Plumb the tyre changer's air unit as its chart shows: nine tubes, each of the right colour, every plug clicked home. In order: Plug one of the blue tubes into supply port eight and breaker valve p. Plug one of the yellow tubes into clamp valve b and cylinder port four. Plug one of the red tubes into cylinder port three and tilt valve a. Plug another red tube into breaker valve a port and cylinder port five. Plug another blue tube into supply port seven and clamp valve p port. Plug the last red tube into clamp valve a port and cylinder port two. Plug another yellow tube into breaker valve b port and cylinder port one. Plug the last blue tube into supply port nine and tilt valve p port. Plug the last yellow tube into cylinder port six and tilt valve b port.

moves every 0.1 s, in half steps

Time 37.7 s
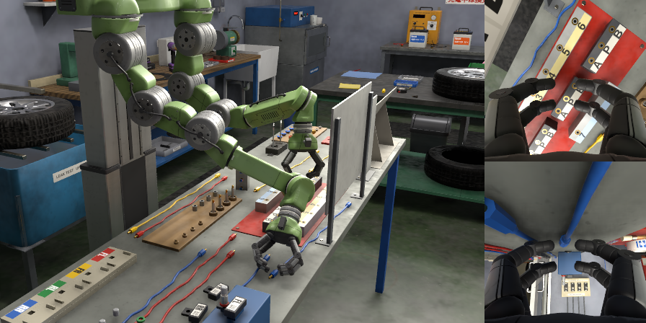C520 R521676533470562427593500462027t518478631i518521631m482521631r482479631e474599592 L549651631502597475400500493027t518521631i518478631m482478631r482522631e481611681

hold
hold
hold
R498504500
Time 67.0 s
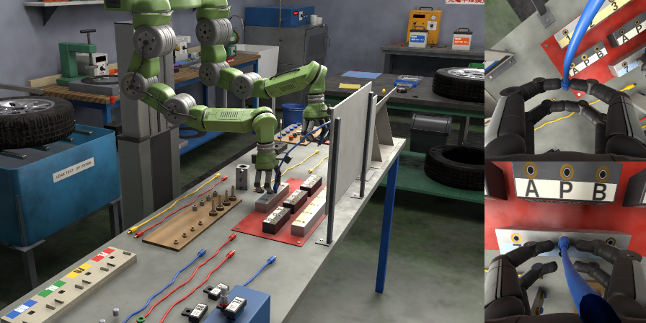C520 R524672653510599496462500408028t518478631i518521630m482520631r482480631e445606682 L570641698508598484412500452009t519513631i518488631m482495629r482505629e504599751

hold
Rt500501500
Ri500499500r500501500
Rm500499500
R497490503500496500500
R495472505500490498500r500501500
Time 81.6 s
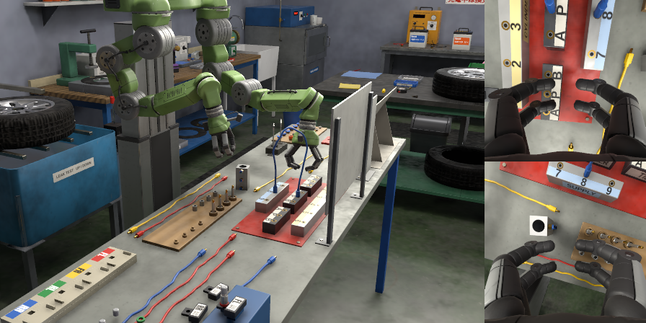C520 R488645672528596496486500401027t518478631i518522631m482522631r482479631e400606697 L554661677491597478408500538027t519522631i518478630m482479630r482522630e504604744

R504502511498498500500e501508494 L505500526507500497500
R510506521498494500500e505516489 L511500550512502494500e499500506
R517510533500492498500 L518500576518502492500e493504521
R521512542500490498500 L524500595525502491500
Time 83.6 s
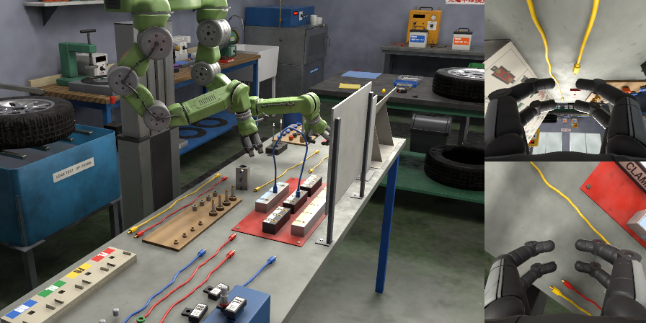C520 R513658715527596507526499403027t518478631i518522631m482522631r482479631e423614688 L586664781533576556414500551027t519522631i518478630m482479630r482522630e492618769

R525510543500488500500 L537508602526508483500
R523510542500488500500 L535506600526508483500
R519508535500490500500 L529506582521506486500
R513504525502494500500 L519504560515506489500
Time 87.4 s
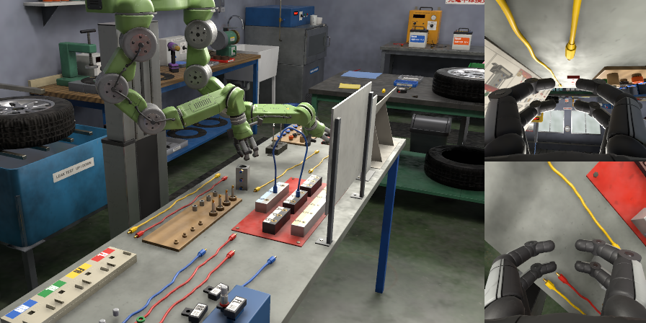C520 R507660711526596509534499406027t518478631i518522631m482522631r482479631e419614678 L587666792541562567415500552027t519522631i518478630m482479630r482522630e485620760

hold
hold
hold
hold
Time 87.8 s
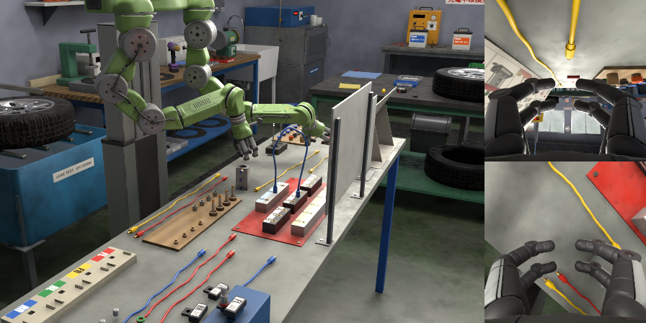C520 R506660711526596509534499406027t518478631i518522631m482522631r482479631e419614678 L587666792541562567415500552027t519522631i518478630m482479630r482522630e485620760

L490522498
L483544494
L484552497500502500500
L492546498
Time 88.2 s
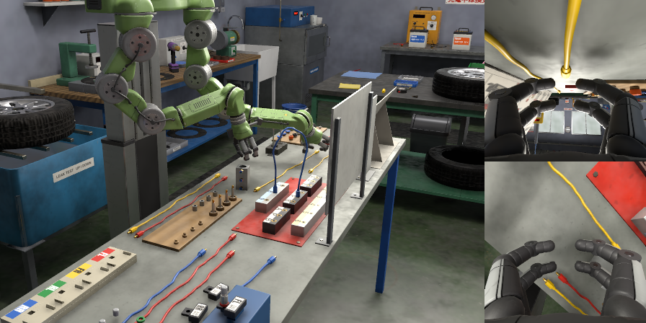C520 R506660711526596509534499406027t518478631i518522631m482522631r482479631e419614678 L585675791542562567415500553027t519522631i518478630m482479630r482522630e484622760

L496532499
L497516497
hold
L496500499
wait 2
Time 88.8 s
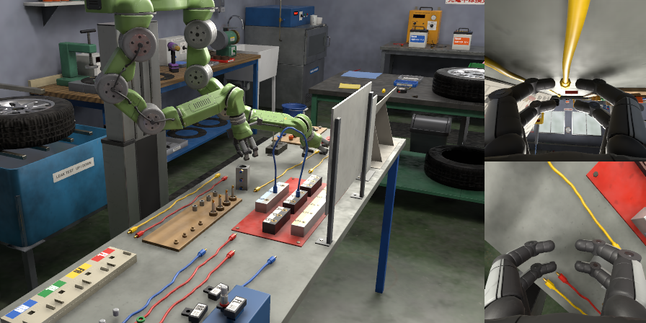C520 R506660711526596509534499406027t518478631i518522631m482522631r482479631e419614678 L585678791542562567415500553027t519521630i518478630m482479630r482522630e484622760

Lt500498500i500503500m500502500r500497500
Lt500495500i500505500m500504500r500495500
hold
Li500505500m500505500r500495500
Lt500498500i500505500m500504500r500495500
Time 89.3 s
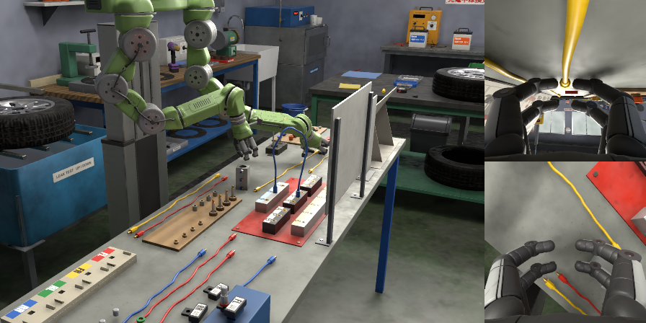C520 R506660711526596509534499406027t518478631i518522631m482522631r482479631e419614678 L585678791542562567415500553018t519517630i518483630m482482630r482517630e484622760

Lt500498500m500504500r500495500
Lt500497500i500505500m500505500r500495500
Lt500497500i500505500r500495500
Lt500501500i500500501m500505500r500495500
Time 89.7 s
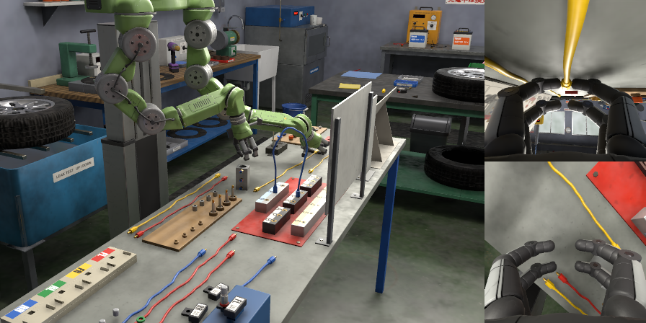C520 R506660711526596509534499406027t518478631i518522631m482522631r482479631e419614678 L585678791542562567415500553012t519515630i518487631m482488630r482511631e484622760

Li500499500m500505500r500495500
Lr500495500
Lm500505500r500496500
Lt500499501i500501500m500502500r500499500
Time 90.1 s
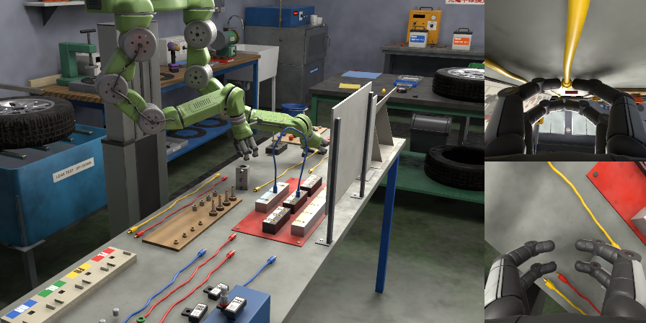C520 R506660711526596509534499406027t518478631i518522631m482522631r482479631e419614678 L585678791542562567415500553013t519516630i518487630m482492631r482506631e484622760

Lt500492497i500511494m500510493r500490493
Lt500485492i500522486m500520485r500480484
Lt500480486i500528478m500526477r500474476
L500496500t500483489i500525482m500523482r500477481
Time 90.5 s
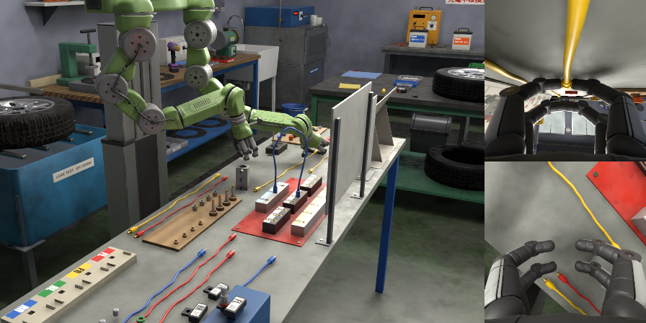C520 R506660711526596509534499406027t518478631i518522631m482522631r482479631e419614678 L585678791542562567415500553009t519514630i518488629m482494629r482505629e484622760

L498478498t500482488i500527480m500524480r500475479
R498498500500498498500 L497452495500502498500t499483489i500525482m500523482r500477481
R498496500501496496500 L495424485502506498500t499487491i500521486m500518487r500481486
R497496497501496494500 L494406472505510497500t499491495i500515491m500513492r500486491
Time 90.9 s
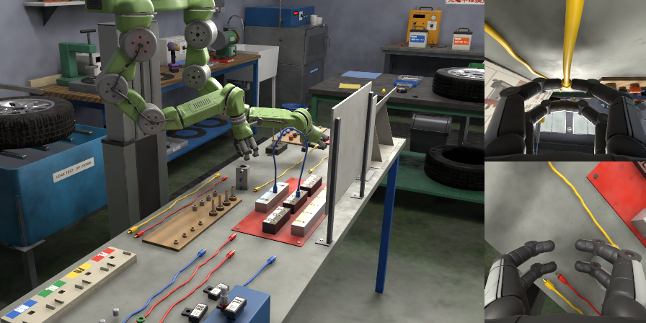C520 R507660711527596509536499407027t518478631i518522631m482522631r482479631e418615678 L585669789544561566416500555009t518514630i518488630m482494629r482505629e481622760

R497498497503498495500 L492398461507512495500t500489493i500517489m500515490r500484489
R498498498503498497500 L491400457508516494500t500487492i500520487m500518488r500482487
R500496498503496497500 L492404453508518494500t500485490i500522484m500520485r500479484
R500496500501496494500 L491406449510518494500t501483488i500525481m500522482r500477481
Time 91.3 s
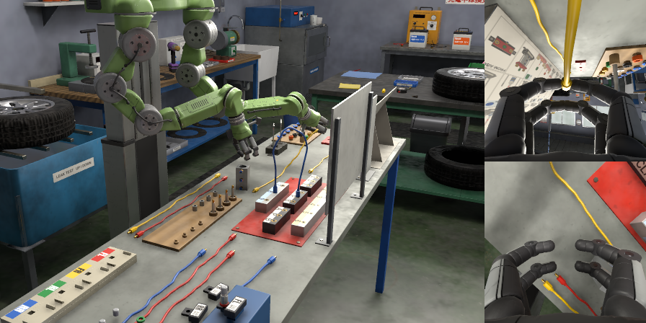C520 R507659710530595512538500407027t518478631i518522631m482522631r482479631e417615678 L583648780553556563423501564009t518513630i518488630m482494629r482504629e475620759

R498498500501496494500 L491408449510518494500t501482487i500527479m500524480r500475479
R498498500501496496500 L491408449508518492500
R498498498503496497500 L489406448508518492500
R498496500503496497500 L489406448508518492500
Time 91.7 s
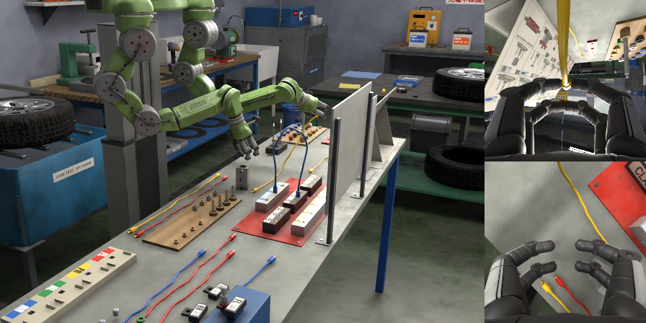C520 R507659710532594514540500408027t518478631i518522631m482522631r482479631e415616677 L582628769565549558433500574009t520513630i518488630m482494629r482504629e472618759

R498496500501496494500 L491406449506518491500
R500496500501498494500 L491406449506520491500
R498498498503498497500 L489408450506520491500
R498498498503496497500 L489408450506518491500
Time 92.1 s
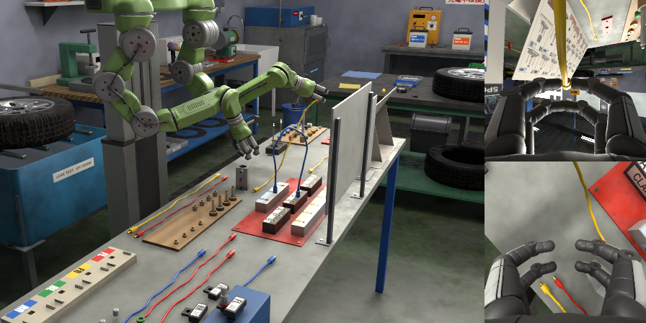C520 R507659710535592516542500409027t518478631i518522631m482522631r482479631e414616676 L581608758575542550444500583009t520513630i518488630m482494629r482504629e471615757

R498498500501496494500 L489408448506518491500
R500498500501496494500 L489408448504520491500t499485490i500523484m500521484r500479483
R500498500503496497500 L489406450504520491500t499489493i500518488m500516489r500484488
R498496500503496497500 L489408450504518491500t499492495i501513492m500511493r500489492
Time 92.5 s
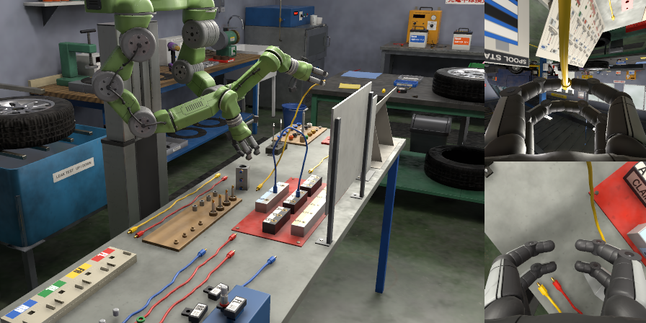C520 R508658710537591518545500411027t518478631i518522631m482522631r482479631e412617676 L579591748583536542455500589009t519513630i518488630m482494629r482504629e473612754

R498496500503498497500 L490412455504518491500
R498496500503498497500 L491418459504516491500
R498498500501498496500 L491426465502514492500
R498498500501498496500 L492434472501512494500
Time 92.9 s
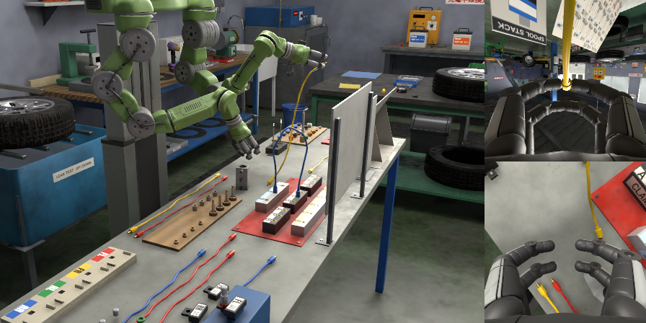C520 R508658710539590521547500412027t518478631i518522631m482522631r482479631e411617675 L578571737590529531467500595009t519514630i518488630m482494629r482505629e477607750

L493442478501510494500
R500498500500498498500 L495452485501506496500
R500498500500498498500 L496460491501504496500
R498498502500498498500 L497468493
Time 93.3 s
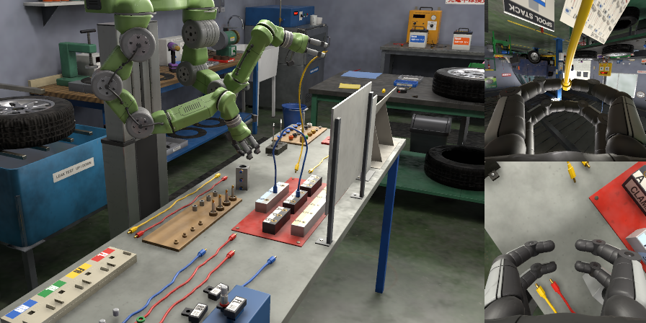C520 R508657710540589522548500412027t518478631i518522631m482522631r482479631e410617675 L577561733593526527472500596009t519514630i518488630m482494629r482505629e480603746

R498500502 L497476497
L496482499
hold
L498496502
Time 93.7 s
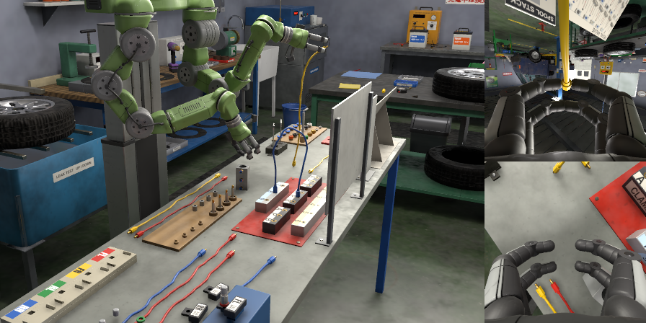C520 R508657710541589522548500412027t518478631i518522631m482522631r482479631e410617675 L577557733593526526473500596009t519514630i518488630m482494629r482505629e481602745

hold
hold
hold
hold
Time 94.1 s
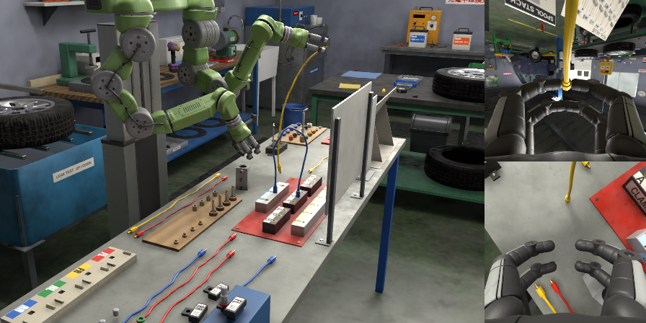C520 R508657710541589522548500412027t518478631i518522631m482522631r482479631e410617675 L577557733593526526473500596009t519514630i518488630m482494629r482505629e481602745

hold
hold
hold
hold
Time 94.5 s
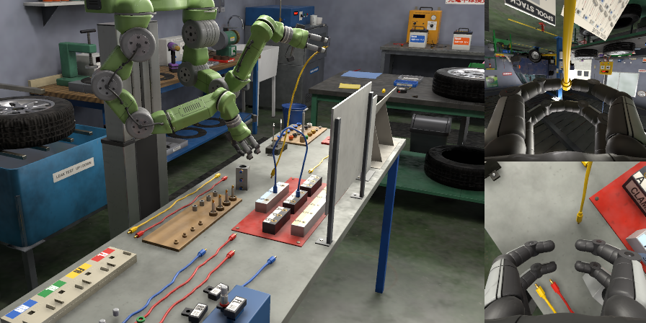C520 R508657710541589522548500412027t518478631i518522631m482522631r482479631e410617675 L577557733593526526473500596009t519514630i518488630m482494629r482505629e481602745

hold
hold
hold
hold
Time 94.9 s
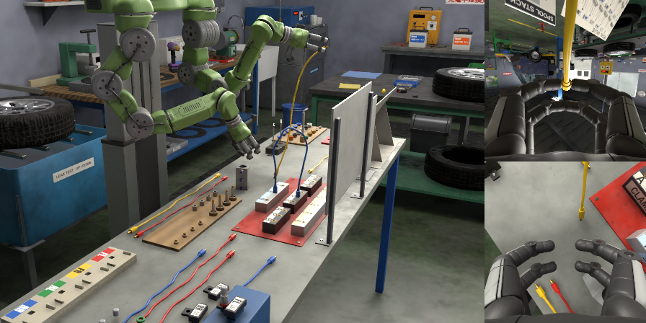C520 R508657710541589522548500412027t518478631i518522631m482522631r482479631e410617675 L577557733593526526473500596009t519514630i518488630m482494629r482505629e481602745

hold
hold
hold
hold
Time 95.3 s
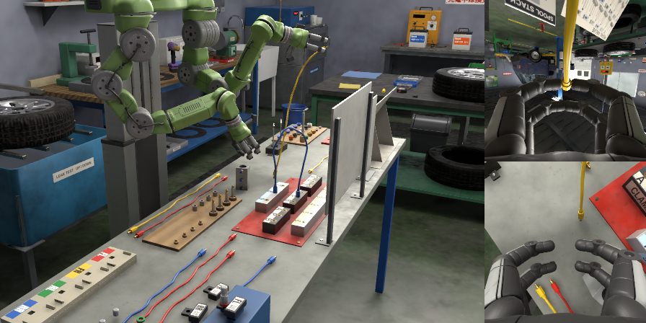C520 R508657710541589522548500412027t518478631i518522631m482522631r482479631e410617675 L577557733593526526473500596009t519514630i518488630m482494629r482505629e481602745

hold
hold
hold
hold
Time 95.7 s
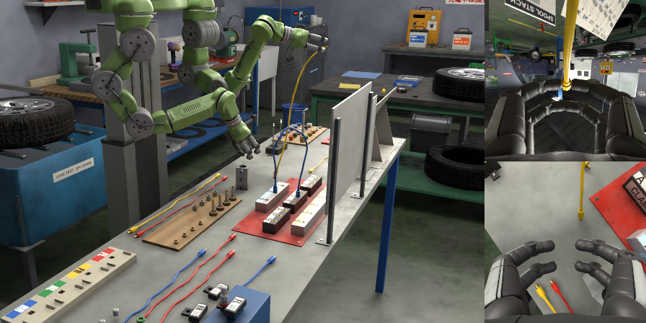C520 R508657710541589522548500412027t518478631i518522631m482522631r482479631e410617675 L577557733593526526473500596009t519514630i518488630m482494629r482505629e481602745

hold
hold
hold
R506508493500494502500
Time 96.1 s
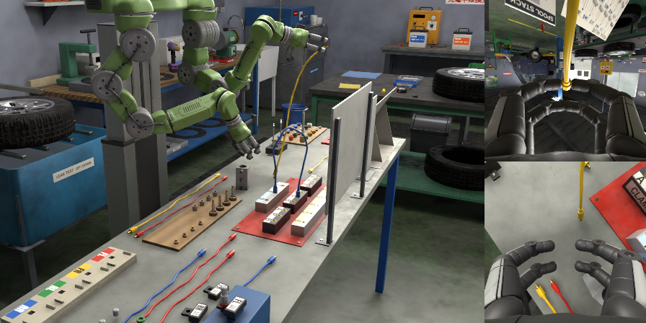C520 R508657710541589522548500412027t518478631i518522631m482522631r482479631e410617675 L577557733593526526473500596009t519514630i518488630m482494629r482505629e481602745

R517518487497486505500
R529528480494478509500
R539536474492474510500
R541540470490472510500
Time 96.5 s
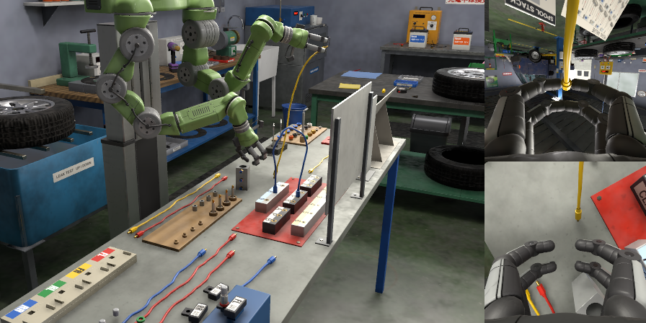C520 R513662707533591524558500419027t518478631i518522631m482522631r482479631e419618677 L577557733593526526473500596009t519514630i518488630m482494629r482505629e481602745

R541540472488470510500
R543542483488472508500
R544546495490478506500
R545542520495488503500
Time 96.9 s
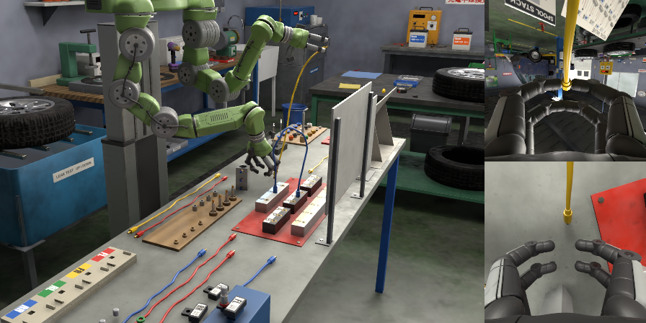C520 R523674702521595521575498434027t518478631i518522631m482522631r482479631e433617679 L577557733593526526473500596009t519514630i518488630m482494629r482505629e481602745

R542534540
R530520540
R517504526
R506498512
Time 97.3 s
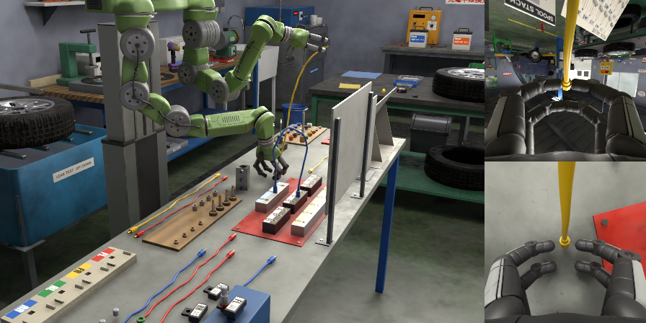C520 R530679708520596521576498435027t518478631i518522631m482522631r482479631e442617681 L577557733593526526473500596009t519514630i518488630m482494629r482505629e481602745

hold
hold
hold
Rt500502500i500497500m500497500r500503500
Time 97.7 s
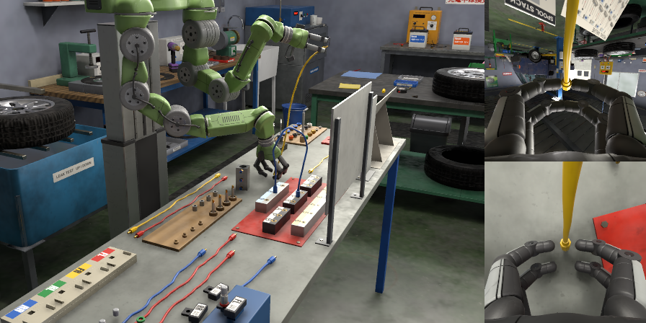C520 R531678709521596521576498435027t518478631i518522631m482522631r482479631e442617682 L577557733593526526473500596009t519514630i518488630m482494629r482505629e481602745

Rt500505500i500495500m500495500r500505500
Ri500495500m500495500r500505500 Li501513493
Rt500504500i500495500m500495500r500505500
Rt500503500i500495500m500495500r500505500
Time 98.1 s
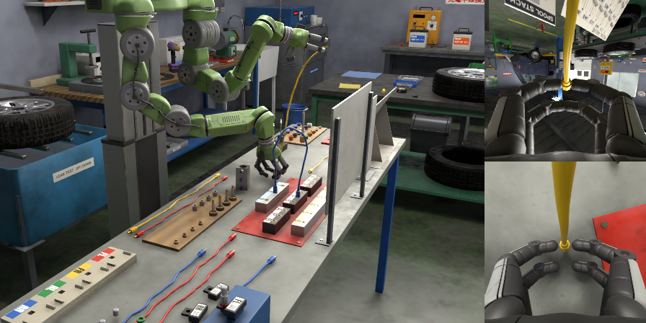C520 R531678709521596521576498435018t518483631i518517631m482517631r482483631e442617682 L577557733593526526473500596009t519514630i518488630m482494629r482505629e481602745

Ri500495500m500495500r500505500
Rt500503500i500495500m500495500r500505500
Rt500499500i500499500m500495500r500505500
Rm500495500r500505500
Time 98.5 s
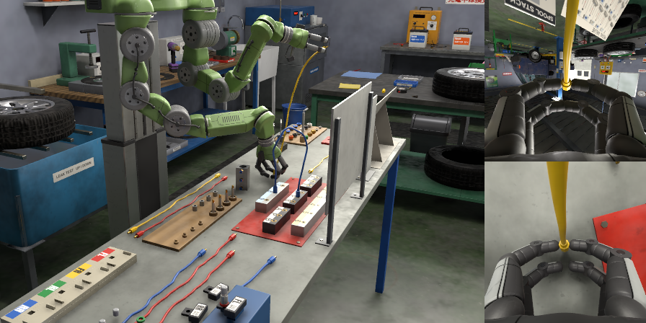C520 R531678709521596521576498435012t518485631i518513631m482511631r482489631e442617682 L577557733593526526473500596009t519514630i518488630m482494629r482505629e481602745

Rm500495500r500505500
Rm500495500r500505500
Rt500505498i500493497m500495497r500505497
Rt500513493i500482489m500485489r500515489
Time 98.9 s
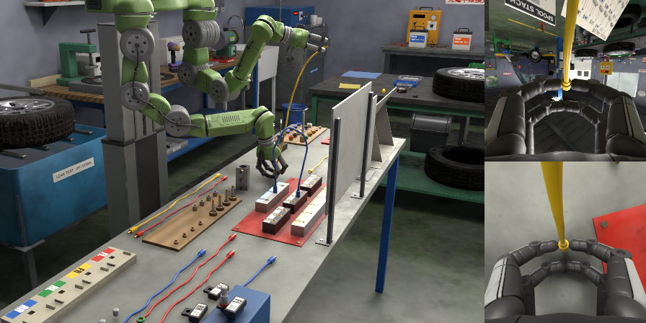C520 R531678709521596521576498435013t518484631i518513631m482507631r482494631e442617682 L577557733593526526473500596009t519514630i518488630m482494629r482505629e481602745

Rt500519487i500474480m500477479r500523479
Rt500519487i500472478m500475478r500525479
Rt500520487i500471477m500474479
Rr500525480
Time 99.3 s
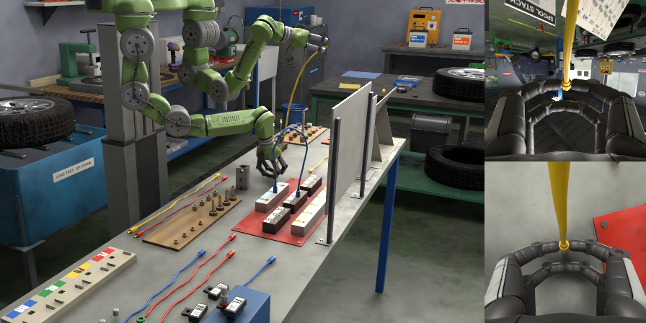C520 R531678709521596521576498435010t518486630i518512630m482506629r482495628e442617682 L577557733593526526473500596009t519514630i518488630m482494629r482505629e481602745

hold
Ri500470476m500475479
R498496500 L498500500500500502500
R498484500 L501508494499494504500
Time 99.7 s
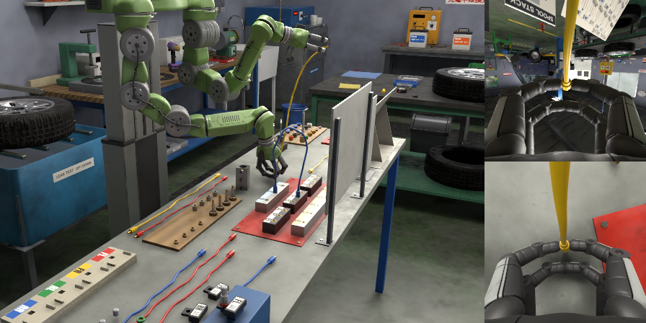C520 R531678709521596521576498435009t517487630i518512631m482505629r482495629e442617682 L577557733593526526473500596009t519514630i518488630m482494629r482505629e481602745

R497468495 L505520487496486507500
R493454484498504500500 L512534476495478513500
R488446471498508502500 L515544469492472519500
R485448458500512502500 L516548467492468519500t500491494i501514492m500512492r500487491
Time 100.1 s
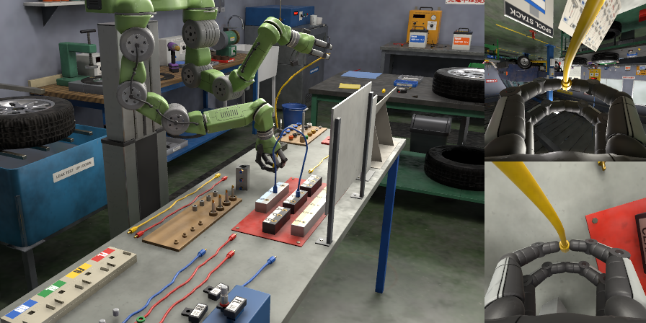C520 R530671707521596520575497434009t517487630i518512631m482505629r482495629e440615681 L579563730587534536461500592009t519514630i518488630m482494629r482505629e486598739

R483454449500514502500 L516548467490468518500t500489493i501517490m500515490r500484489
R477460446500516502500 L516548467488470518500t500487491i501520487m500517487r500482486
R478464444500518502500 L515548469488470518500t500485490i501522485m500520485r500479484
R478468442498518502500 L513548470486468517500t500483488i501525482m500522482r500477481
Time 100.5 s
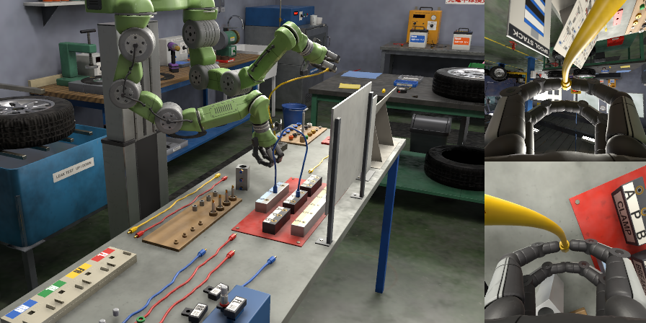C520 R526662696522596518567498426009t517487630i518512631m482505629r482495629e435613678 L583574723571548552441500581009t519513630i518488630m482494629r482505629e494591730

R479470440497518503500e486500489 L515548471486468515500t499482487i501527480m500524480r500475479
R479472440499518504500 L515548471484470515500
R479474440500518502500 L515548471482470515500
R477472439498518502500 L512548472481470512500i501527479
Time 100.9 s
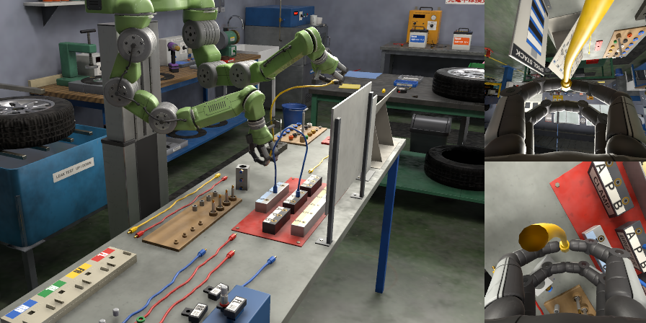C520 R522655681523596514555498417009t517487630i518512631m482505629r482495629e431612675 L586587716548562562421500562010t517513630i518488630m482494629r482504629e503581723

R477472439497518503500 L508548471481470512500
R477472439497518503500 L504546472479470512500
R478474442500518502500 L502544474477470511500
R478472442500518502500 L500546473477470509500
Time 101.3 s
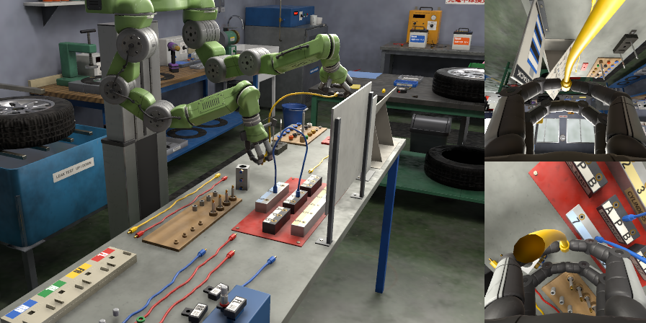C520 R517650668524597510544499410009t517487630i518512631m482505629r482495629e428610674 L588598710528574561409500542010t517514630i518488630m482494629r482504629e512569719

R479472440499518504500i499470475 L495544474476470507500e535464489
R477472439497518503500e502490490 L494544474474472506500e530482492
R477472439498518502500i499470475 L491542475474472506500e527494498
R478472442500518502500i499470475 L487544477474472506500
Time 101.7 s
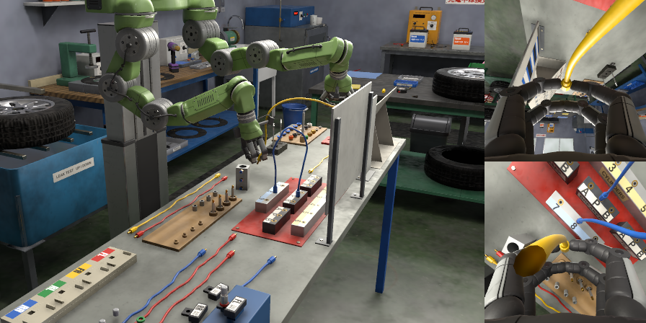C520 R513645657523597507533499406009t517487630i518512631m482505629r482495629e427608672 L587607704513584553403500524010t517514630i518488630m482494629r482504629e518563718

R478472442499516504500i499470475 L485540476472472504500e515504505
R478474442497516503500i499470475 L483542476473472502500e510518510
R479472440498518502500i498470475 L481542477473474500500
R479472440500520502500i498470475 L477540476471474500500
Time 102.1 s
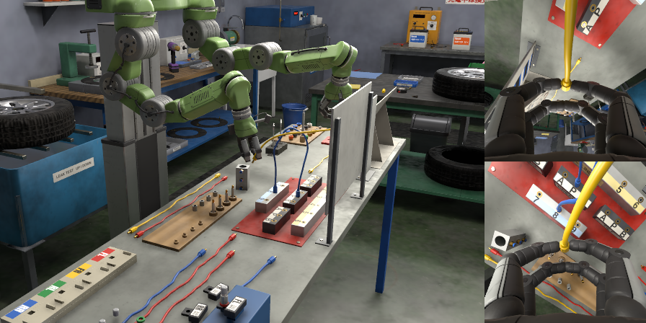C520 R508638642522597504519499402009t517487630i518512631m482505629r482495629e428604669 L583617697501593536400500501010t517514630i518488630m482494629r482504629e520566720

R479472440500518502500i498470475 L475540476471474500500t502483488i499526480m500523482r500477481
R482472441500518502500i498470475 L473540475472474498500t502485490i499523483m500520485r500479484
R487474440500516502500i498470475 L473540475472474496500t502487491i499521486m500518487r500481486
R497478438498516502500t502519487i498470475 L472540477472474496500t500491494i499516491m500513492r500486491
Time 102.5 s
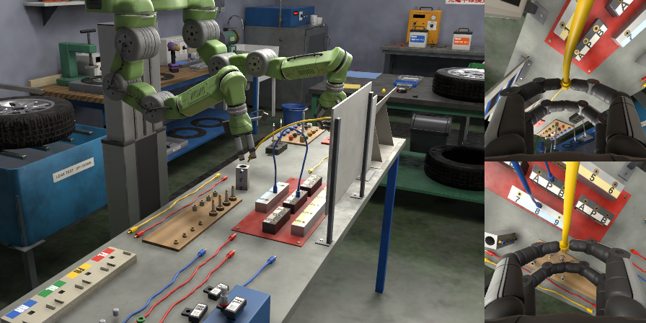C520 R505633630521598502508500400009t517487630i518512631m482505629r482495629e430600665 L579625692497598519401500484009t519513630i518488630m482494629r482504629e516573724

R510484439497514503500i498470475 L473540475473474494500t500492495i499513492m500511493r500489492
R529494445499508504500t501519487i498470475e548492459 L473540475473472492500i499513492e483532513
R545502455i498470475e532498474 L473540474473472492500i499513492e464552525
R556510468500498500500i498471476e555496465 L473540474474474490500t499491494i499515491m500512492r500487491e478538516
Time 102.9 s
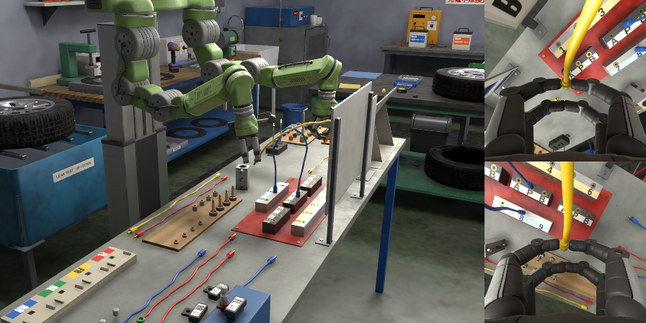C520 R509631617519598500500500400009t520487631i518511631m482505629r482495629e439597658 L574634685501600499407500464009t519513630i518488630m482494629r482505629e508583730

R562514479500494500500i498471475 L471542473474474488500i499515491
R566516488498492500500i498471475 L473540474474474486500t500492495i499514492m500511493r500488492
R562522496498490500500i498471476 L471544473476474487500t500491494i499515491m500512492r500487491
R564522498498488498500i499471476 L474542472479474485500i499514492m500511493r500488492
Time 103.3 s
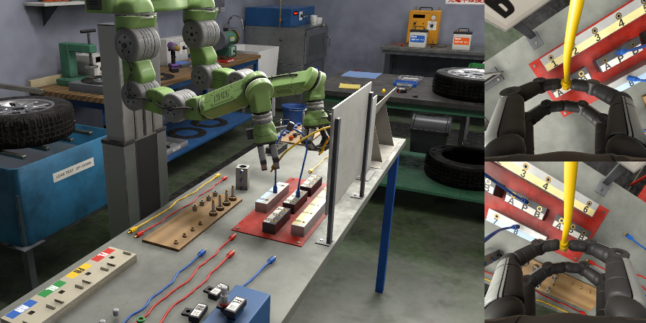C520 R524635612517598502505501400009t520487631i518511631m482505629r482495629e450596652 L568644678513597480417500445009t519513630i518488630m482494629r482505629e497594735

R566524498498488498500i499471476 L474546470479472485500t500490494i499516490m500514491r500486490
R566524496498490500500i499471476 L475556464481470485500t500491494i499515491m500512492r500487491
R564522496500490500500i499471476 L476564462485470486500t500489493i499517489m500515490r500484489
R552518497500492498500 L481562473492474490500t500487491i499520486m500517487r500482486
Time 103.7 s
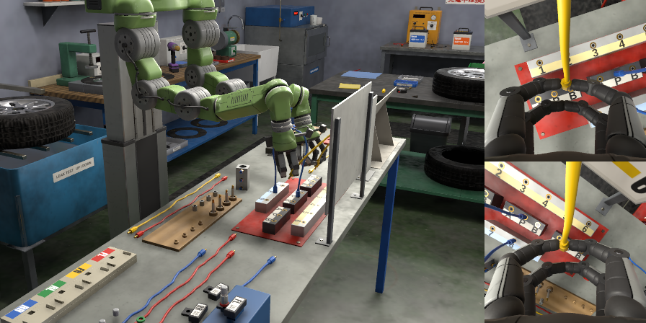C520 R538641611516599503512501401009t520487631i518511631m482505629r482495629e462592647 L563656670528592472430500428009t518513630i518488630m482494629r482505629e487604738

R537512500498494498500 L489554487497480495500t500485490i499523484m500520485r500479484
R518506502 L495530497t501484488i499525481m500522482r500477481
R505500505498498498500 L496508501498496498500t501482487i499527479m500524480r500475479
Lt500485490i499523484m500520485r500479484
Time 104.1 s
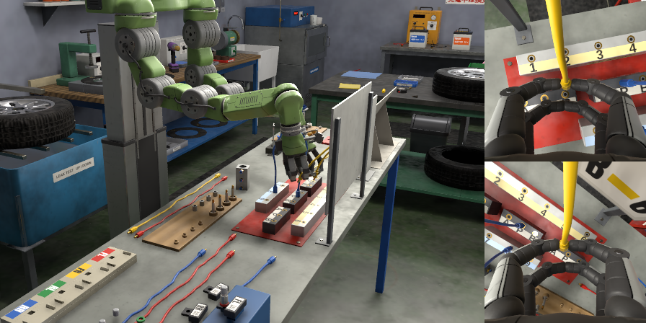C520 R543643610516599504515501401009t520487631i518511631m482505629r482495629e465591646 L563663668532591474437500422009t519513630i518488630m482494629r482505629e485606738

Lt499489493i499518488m500516489r500484488
Lt499492496i499513493m500511494r500489493
Lt500492495i499513493
Li499513492m500511493
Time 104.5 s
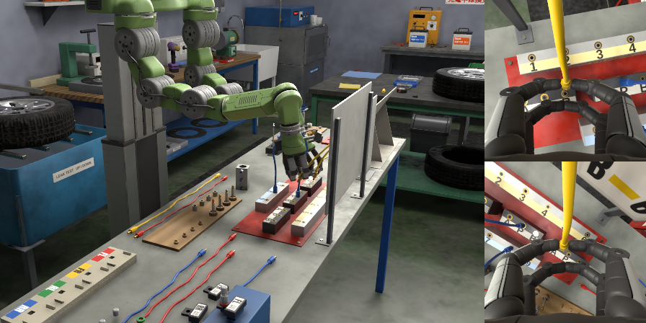C520 R543642611517598503515501401009t520487631i518511631m482505629r482495629e465591646 L562663668533591474438500422009t519513630i518488630m482494629r482505629e485607738

hold
hold
L498498502i499513492
hold
